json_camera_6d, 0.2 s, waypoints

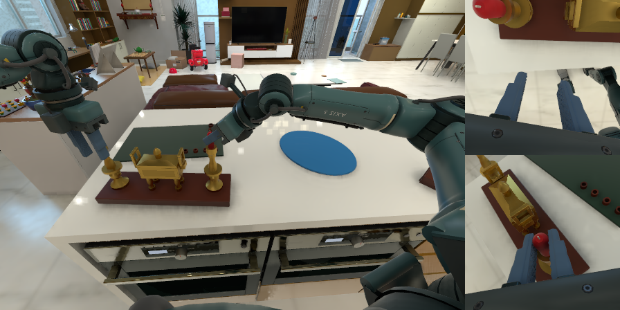R -58 -45 488, -67 32 67, 44 -55 71, 16. L -324 -6 431, 0 79 61, 97 14 -18, 38. Base. Head -22 38. Camera 485, 0 -79 -62
{"right": {"position": [-0.058, -0.045, 0.488], "rotation": [-0.597, -0.771, -0.222, 0.445, -0.548, 0.708], "gripper": 0.016}, "left": {"position": [-0.324, -0.006, 0.431], "rotation": [0.227, -0.597, 0.769, 0.974, 0.140, -0.178], "gripper": 0.038}, "base": [0.000, 0.000, 0.000], "head": [-0.383, 0.664]}

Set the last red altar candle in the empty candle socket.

{"right": {"position": [-0.058, -0.035, 0.497], "rotation": [-0.601, -0.768, -0.221, 0.445, -0.552, 0.705], "gripper": 0.009}, "left": {"position": [-0.324, -0.006, 0.432], "rotation": [0.221, -0.598, 0.771, 0.975, 0.137, -0.174], "gripper": 0.037}, "base": [0.000, 0.000, 0.000], "head": [-0.382, 0.664]}
